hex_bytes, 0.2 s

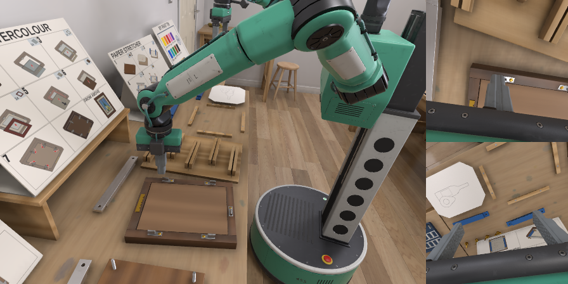R 43 207 1103, 0 100 0, -33 0 -94, 110. L -111 455 559, 2 100 -1, 100 -2 -1, 0. Base. Camera 1316, 4 54 84, 100 -7 0

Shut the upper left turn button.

80080080080080080000085580E80782180F801FFF800800800
